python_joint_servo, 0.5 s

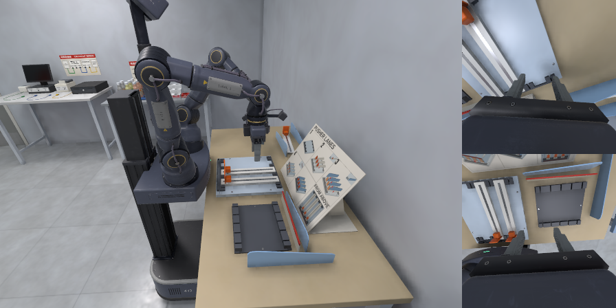R joints -21 4 -18 105 -20 73 9, 381 -260 1092, 0 0 -100, 0 -100 0, 60. L joints -19 38 0 101 -24 51 8, 452 82 943, 0 -1 -100, 48 88 -1, 56. Torso joints 537. Base. Camera 281 -960 1500, 1 86 -50, 100 -3 -4
right.servo_j([-0.365, 0.078, -0.310, 1.831, -0.341, 1.274, 0.159])
right.gripper.move(0.060)
left.servo_j([-0.335, 0.658, 0.005, 1.759, -0.424, 0.889, 0.139])
left.gripper.move(0.056)
torso.move(0.537)
base.move(0.000, 0.000, 0.000)

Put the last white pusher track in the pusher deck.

right.servo_j([-0.365, 0.077, -0.310, 1.832, -0.342, 1.274, 0.159])
left.servo_j([-0.018, 0.747, 0.108, 1.443, -0.489, 1.048, -0.625])
